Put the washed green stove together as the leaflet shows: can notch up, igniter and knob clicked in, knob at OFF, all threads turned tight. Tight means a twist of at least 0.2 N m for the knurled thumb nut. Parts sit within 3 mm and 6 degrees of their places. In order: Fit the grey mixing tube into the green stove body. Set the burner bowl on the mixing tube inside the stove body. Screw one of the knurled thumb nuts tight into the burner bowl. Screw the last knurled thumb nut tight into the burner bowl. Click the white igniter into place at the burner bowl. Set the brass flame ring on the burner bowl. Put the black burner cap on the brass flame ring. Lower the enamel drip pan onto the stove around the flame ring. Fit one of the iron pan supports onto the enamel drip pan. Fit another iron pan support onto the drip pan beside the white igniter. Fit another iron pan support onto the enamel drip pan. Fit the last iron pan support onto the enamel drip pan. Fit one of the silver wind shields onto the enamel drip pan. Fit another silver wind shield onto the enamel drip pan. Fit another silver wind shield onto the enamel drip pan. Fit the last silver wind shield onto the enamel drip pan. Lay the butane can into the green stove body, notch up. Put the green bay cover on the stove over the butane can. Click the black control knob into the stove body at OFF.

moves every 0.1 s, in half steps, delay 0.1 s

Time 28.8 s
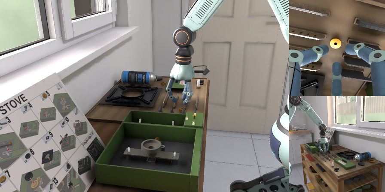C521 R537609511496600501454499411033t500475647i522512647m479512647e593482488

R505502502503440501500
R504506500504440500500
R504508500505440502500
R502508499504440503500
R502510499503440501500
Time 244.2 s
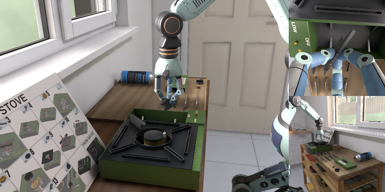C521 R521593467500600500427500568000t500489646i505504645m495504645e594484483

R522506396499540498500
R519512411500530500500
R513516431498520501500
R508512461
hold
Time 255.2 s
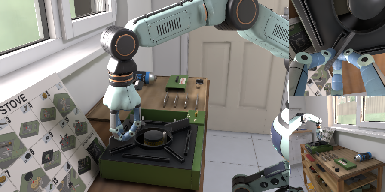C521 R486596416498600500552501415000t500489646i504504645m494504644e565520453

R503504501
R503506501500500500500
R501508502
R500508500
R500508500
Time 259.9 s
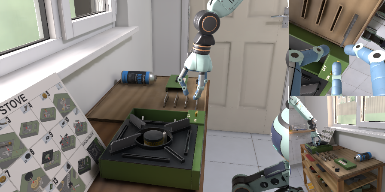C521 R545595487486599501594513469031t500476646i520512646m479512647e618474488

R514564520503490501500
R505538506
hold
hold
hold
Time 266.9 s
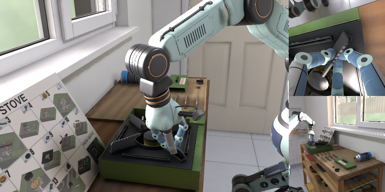C521 R518600407525595517418530452000t500490645i505504646m495505647e571516445

hold
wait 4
R500496500
R500492500
R500486500
R501480502
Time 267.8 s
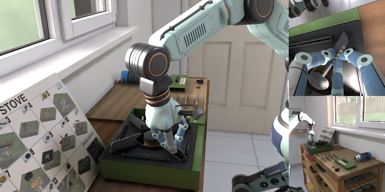C521 R518600407525596516418530451000t500490645i505505646m495505647e571516445

R501480502496500506500
R501484502491500513500
R501490502485500520500
R500494504484498521500
R500498504484498521500
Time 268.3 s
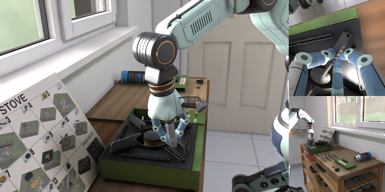C521 R518596407515598510415519450000t500490645i505505646m495505647e576507450

R501502502485498520500
R501500502491500513500
hold
hold
hold
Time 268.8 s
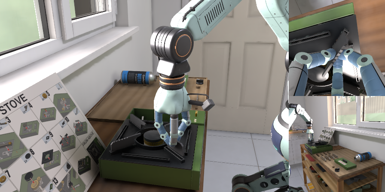C521 R518596408501600500414501448000t500490645i505505646m495505647e581498455

R500500500499500503500
R500502500496500506500
R502502499494502510500
R501502502495502512500
R501502502496500511500
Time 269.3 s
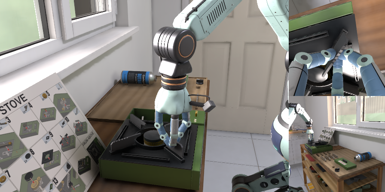C521 R518596408497600498414496449000t500490645i505505646m495505647e583496456

R500504500496500511500
R500504500495502509500
R501506502
R501508502
R500510500
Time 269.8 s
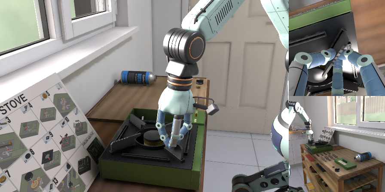C521 R518597408489599494414487450000t500490645i505505646m495505647e586493458

R500500500
hold
hold
hold
hold
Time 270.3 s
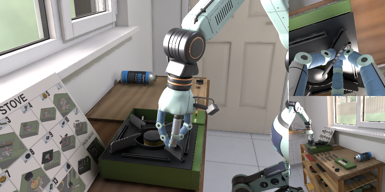C521 R518597408489599494414488450000t500490645i505505646m495505647e586493458

hold
hold
R501498502501498502500
R501498502501496502500
R501498502500496500500
R500500500
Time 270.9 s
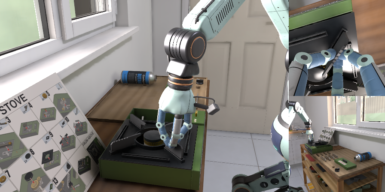C521 R518597408488599495415487448000t500490645i505505646m495505647e586493458

R500504500
R502508499
R500510500
R500514500
R500500500
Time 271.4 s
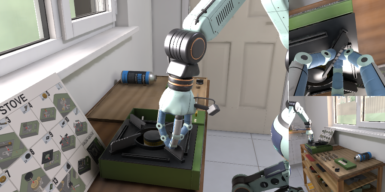C521 R518597408488599494416487448000t500490645i505505646m496505646e586493458

Rt500522486
hold
hold
hold
hold
hold
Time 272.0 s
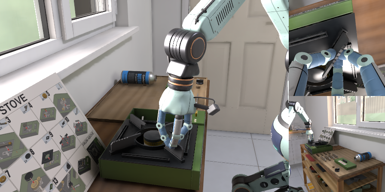C521 R518597408488599495416487448000t500490645i505505646m496505647e586493458

R500500500
hold
R502500499
R502502499499500498500
R500502500497502495500
R498504501495502494500
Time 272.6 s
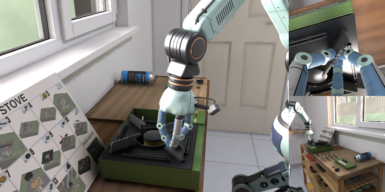C521 R518597408489599494416488448000t500490645i505505646m495505647e586493458

R496504502495500494500
R496506502495500494500
R498508501
R500510500
R500508500499500498500
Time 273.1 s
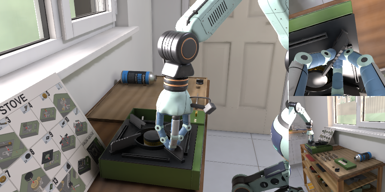C521 R518599408494599490414490449000t500490645i505505646m495505647e584495459

R500500500500500500500
hold
hold
hold
hold
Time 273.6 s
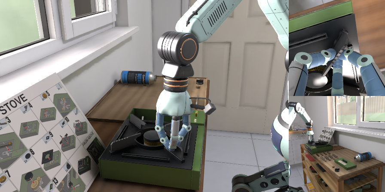C521 R518599408494599490414490449000t500490645i505505646m495505647e584495459

hold
Rt500515491i480487484m521486483
R499498498t500504498i495497497m506496497
Rt500499500i501501500m499501500
Rt500497500i503502500m497502500
Rt500494500i507504499m493504499
Rt500485500i513506499m486506499
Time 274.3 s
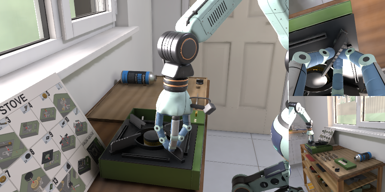C521 R517599408494599490414490449006t500487645i508507647m493507647e584495459

Rt500487501
Rt500495501i508503501
hold
hold
hold
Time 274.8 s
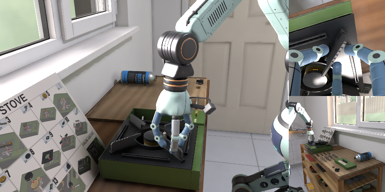C521 R517599408494599490414490449031t500476646i520512647m480512646e584495459

R500498500
hold
R500498500
R500494500
R500488500
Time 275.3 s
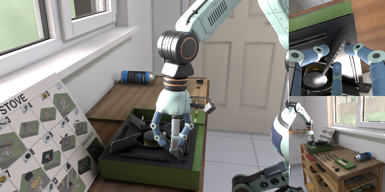C521 R517598408494599490414490449031t500476646i520512647m480512646e584495459

R500480504
R502470517501502497500
R506464539501506497500
R509470573499508498500
R513480600501512497500
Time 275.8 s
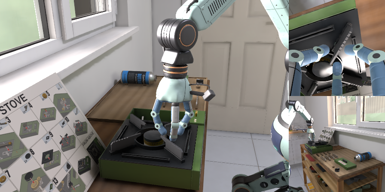C521 R519591417495599490413491452031t500476646i520512647m480512646e588490465

R516486615501516497500
R516492615503516496500
R516496615503518496500
R516498615503520496500
R516500615503520496500
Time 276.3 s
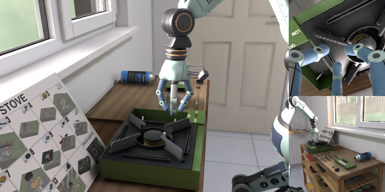C521 R523588449496600492406494468031t500476646i520512647m480512646e597482479

R516500615503522496500
R514500616505522497500
R514500616505522497500
R516502615503522496500
R516500615503524496500
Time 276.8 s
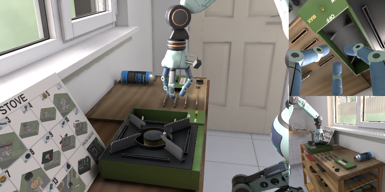C521 R527588481497600494401496488031t500476646i520512647m479512646e603479487

R513500614505522497500
R514502616505522497500
R516508615503522496500
R515514613504520498500
R512524612505518497500
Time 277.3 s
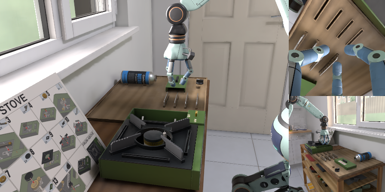C521 R531589510499600496400499507031t500476646i520512647m479512646e604479492

R512536606504516498500
R511554595504516498500
R509568578504514498500
R503570547504510500500
R502560521503506501500
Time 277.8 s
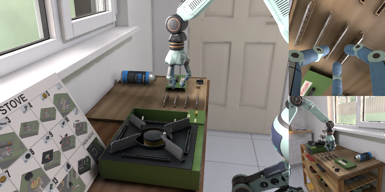C521 R535605536500600499402500522031t500476646i520512647m479512646e594486504

R501532506
hold
hold
hold
R497510499t500505500i495497500m504497500
R496518497
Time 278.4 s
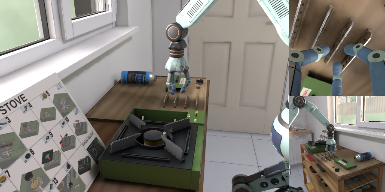C521 R535609537499600500403500523031t500476646i520512647m479512646e592488505

R497524499t500505500i495497500
R499526498t500505500i495497499m504497500
R500522500t500505500i495497500m504498500
R500514500t500505500i495497500m504498500
R500510500t500505500i496497500m504498500
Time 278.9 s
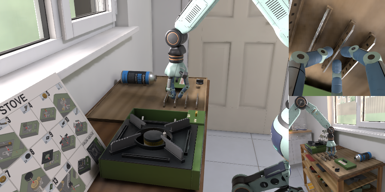C521 R534615536500600500403500523016t500484647i513508647m485509647e589491506

R500508500t500505500i495497500m504497500
Rt500505500i495497500m504497500
Rt500499500i500500499m504497500
Rt500499500i501500499m505497500
Rm505497499
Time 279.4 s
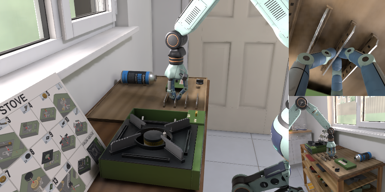C521 R534616536500600500403500523006t500489647i508506647m490506647e588491507

Rm506497499
Rt500511495i488493493m512493492
Rt500520488i477486483m522487482
Rt500527482i470482474m528482472
Rt500525483m527483474
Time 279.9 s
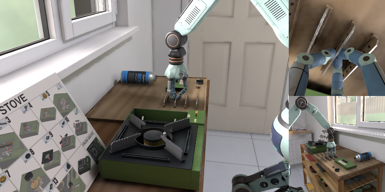C521 R534617536499600500403500523000t500490646i506504645m496504646e588491507

Rm527483474
Ri472484476
R500492500
R500480500
R500460500
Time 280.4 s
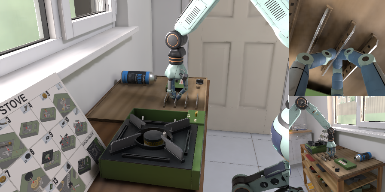C521 R534615536499600500403500523000t500491646i506504645m496504645e589490506

R500440500
R502416499502500499500
R501398493
R498412459
R497436421
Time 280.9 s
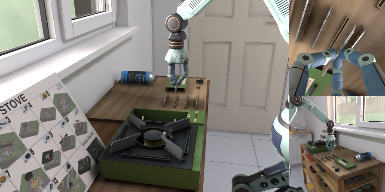C521 R534594535499600501403499523000t500491646i506504645m496504645e600482500

R496460397
R497478388
R495490385
R494494383497502499500
R494498383
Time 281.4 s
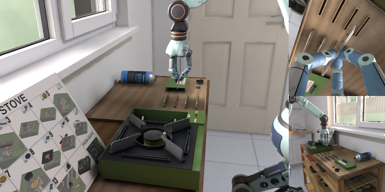C521 R533586505500600501403500523000t500491646i506504645m496504645e607478490

R495500385497500499500
R494502383
R494502383497500499500
R494500383
R494502383
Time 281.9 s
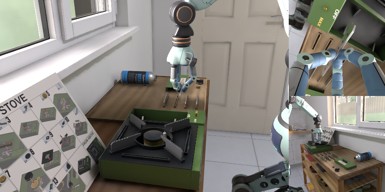C521 R532586476501600500403501524000t500491646i506504645m496504645e606478485

R496502382
R494502383497500499500
R494504383
R494508383
R495512385499502498500
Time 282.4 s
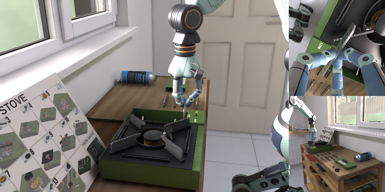C521 R531586444501600500403501524000t500491646i506504645m496504645e599481476

R494520396
R495540436
R498554479
R499538498
hold
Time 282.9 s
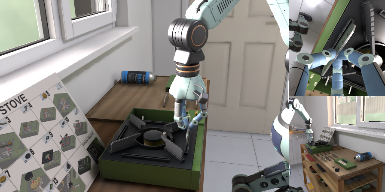C521 R530594423502600500403502524000t500491646i506504645m496504645e591488466

hold
hold
R501502502498498501500
R500506500
R500508500498500501500
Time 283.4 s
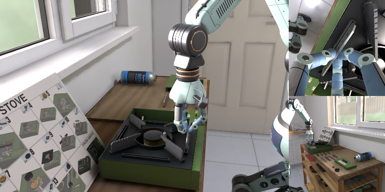C521 R530596423502600499403502524000t500491646i506504645m496504645e590488466

R500510500
R500508500
R500508500
R500510500
R500510500
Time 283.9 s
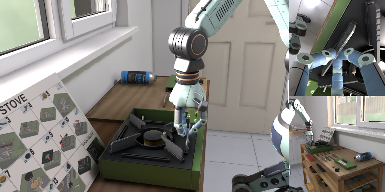C521 R530599423502600498403502524000t500491646i506504645m496504645e589488465

R500510500
R500510500
hold
R500504500t500524484
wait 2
R500500500
hold
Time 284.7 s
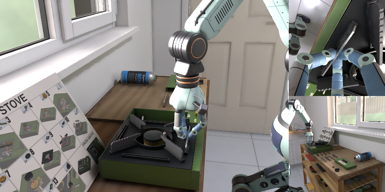C521 R530601423502600498403502524000t500491646i506504645m496504645e589489465

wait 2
Rt500515491i482489487m518489486
R500502500t500503499i497498498m503498498
Rt500498500i502501500m498501500
Rt500497500i504502500m496502500
Rt500494500i507503500m491504500
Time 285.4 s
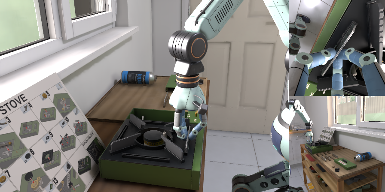C521 R530601423501600498403502524003t500489646i508505645m494505646e589489465

Rt500493500i507503501m491504501
Rt500495500m493503501
Rt500498500
hold
hold
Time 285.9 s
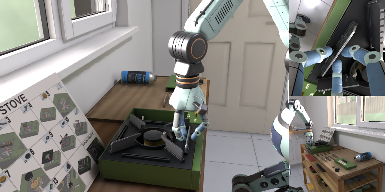C521 R530601423502600498403502524019t500482646i515508646m485509647e589489465

R498498501
hold
R500494500
R500488500
R500484500
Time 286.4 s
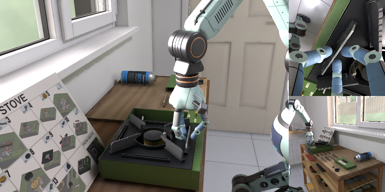C521 R529599423502600498403502524019t500482646i515508646m485509647e589489465

R500478500
R500478500
hold
hold
hold
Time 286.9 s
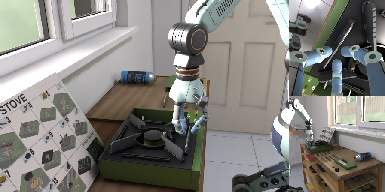C521 R529596423501600498403502524019t500482646i515508646m485509647e591488466

hold
hold
hold
hold
hold
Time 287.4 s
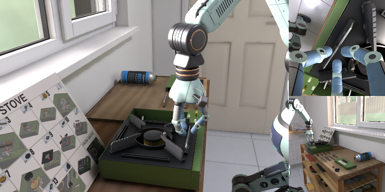C521 R529596423502600498403502524019t500482646i515508646m485509647e590488466

hold
hold
R500498500t500499500i502501500m498501500
R500492504t500494500i506504500m495503500
R499484516
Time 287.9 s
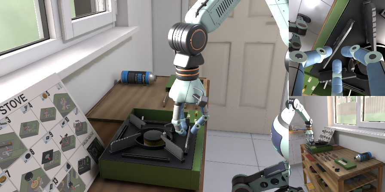C521 R529595423502600498403502524021t500481646i516509646m484510647e590488466

R498478550m496502500
R497476584i502501501
R495480607
R494488616
R494494619503500501500
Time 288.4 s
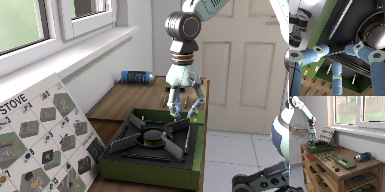C521 R528590443501600498403502524032t500476646i521512647m479512647e595483474

R494496621
R495498618
R494500619
R494500619
R494500619503498501500
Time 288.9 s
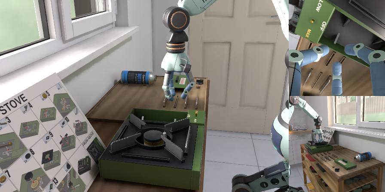C521 R527589476501600498403501524032t500476646i521512647m479512647e600480484

R494500619
R492502620
R492506620
R492510620503500501500
R494518616
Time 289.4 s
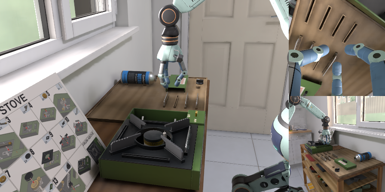C521 R525590509500600499403500523032t500476646i521512647m479512647e598482493

R493528613
R493548604501500502500
R494564588
R496570560503500501500
R497564530
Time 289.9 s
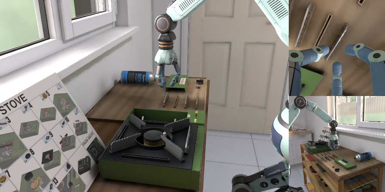C521 R523604538499600499403500523032t500476646i521512647m479512647e588491506

R498538510
R500512500
hold
hold
R499508498t500504500i495497500m504497500
